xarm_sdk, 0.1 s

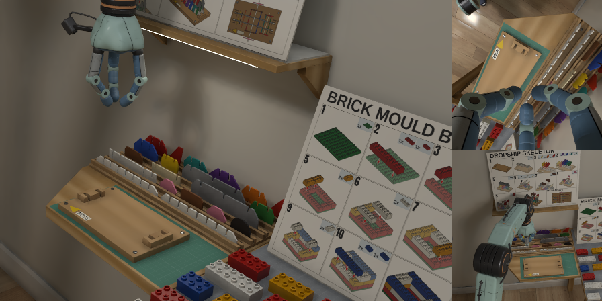R 487 77 972, 0 0 -100, 87 48 0, 16, tips 0 -15 146, 14 8 146, -14 8 147. Base. Camera 338 -958 1322, 31 87 -39, 95 -29 10
arm.set_servo_cartesian([487.2, 77.3, 971.7, -179.9, 0.0, 119.0])
arm.set_gripper_position(94)
arm.move_thumb(0.0, -15.5, 146.2)
arm.move_index(13.8, 7.8, 146.4)
arm.move_middle(-14.0, 8.1, 146.9)
base.move(0.0, 0.0, 0.0)

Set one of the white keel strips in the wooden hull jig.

arm.set_servo_cartesian([487.2, 77.3, 950.7, -179.9, 0.0, 119.0])
arm.move_thumb(0.0, -15.6, 146.2)
arm.move_index(13.5, 8.4, 146.6)
arm.move_middle(-14.3, 8.2, 146.7)
base.move(-0.1, 0.1, 0.0)
